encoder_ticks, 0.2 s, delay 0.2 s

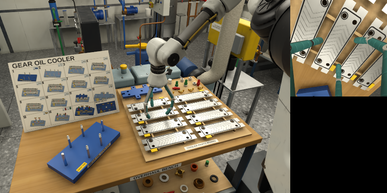R joints 37 102 -80 127 70 -51 -82, 276 -522 904, 0 1 -100, -42 91 0, 86, tips 0 -50 199, 43 25 199, -43 25 200. Torso joints 500. Base. Camera 244 213 1483, 9 -82 -56, -99 -12 1
2467,3203,1143,3490,2842,1468,1120,86,0,-50,199,43,25,199,-43,25,200,500,0,0,2048

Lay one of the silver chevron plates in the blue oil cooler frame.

2447,3173,1123,3465,2796,1491,1148,86,0,-49,199,43,25,199,-43,25,200,500,0,0,2048
